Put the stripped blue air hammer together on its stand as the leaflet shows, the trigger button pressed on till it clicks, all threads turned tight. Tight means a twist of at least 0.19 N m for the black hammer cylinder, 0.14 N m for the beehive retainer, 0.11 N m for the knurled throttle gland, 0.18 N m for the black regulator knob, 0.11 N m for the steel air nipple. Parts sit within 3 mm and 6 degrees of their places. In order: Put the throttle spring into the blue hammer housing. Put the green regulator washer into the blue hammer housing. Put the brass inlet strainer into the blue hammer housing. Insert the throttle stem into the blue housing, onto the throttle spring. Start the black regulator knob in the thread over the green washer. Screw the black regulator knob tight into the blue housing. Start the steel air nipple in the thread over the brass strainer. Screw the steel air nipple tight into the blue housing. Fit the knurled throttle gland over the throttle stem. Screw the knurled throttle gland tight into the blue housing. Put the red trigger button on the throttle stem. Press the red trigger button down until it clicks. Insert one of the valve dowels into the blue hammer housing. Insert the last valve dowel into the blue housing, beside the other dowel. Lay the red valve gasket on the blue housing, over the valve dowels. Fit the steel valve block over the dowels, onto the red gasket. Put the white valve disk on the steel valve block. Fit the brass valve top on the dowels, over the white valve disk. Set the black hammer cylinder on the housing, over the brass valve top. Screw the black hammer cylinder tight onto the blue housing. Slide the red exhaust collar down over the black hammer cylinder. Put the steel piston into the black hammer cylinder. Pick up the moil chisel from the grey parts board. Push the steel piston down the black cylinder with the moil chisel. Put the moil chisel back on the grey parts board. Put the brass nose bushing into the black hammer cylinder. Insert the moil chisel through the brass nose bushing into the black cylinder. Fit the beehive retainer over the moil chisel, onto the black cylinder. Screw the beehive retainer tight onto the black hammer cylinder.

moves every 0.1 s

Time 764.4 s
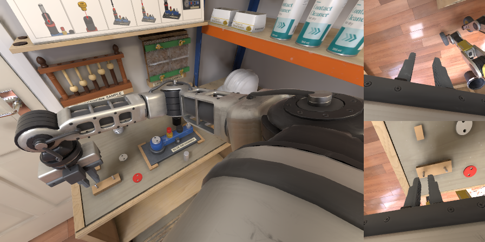C544 R434601294500600499584500555016e495555332 L397560216500600500600500506035e401519145 E451544

hold
hold
R499505500 Le500503501
R499511500
R499517500
R499519500501500500500
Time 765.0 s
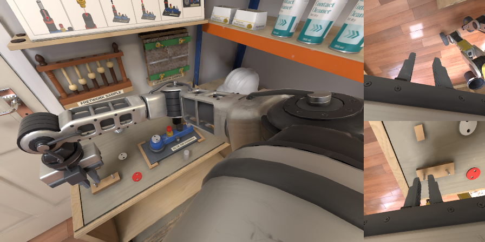C544 R434604294500600500584501555016e495556332 L397558216500600501600500507035e401519146 E451544

R500516500
R500509500
hold
R500501500
R500500500500500500485
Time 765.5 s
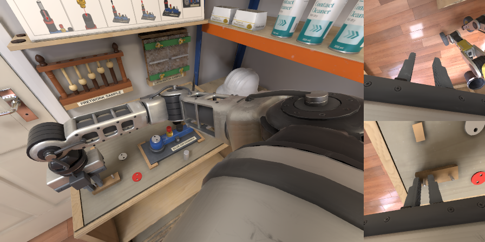C544 R434608294500600500584500555016e496558331 L397558216500600500600500506035e401519146 E451544

hold
hold
hold
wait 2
R500495500
R500489500
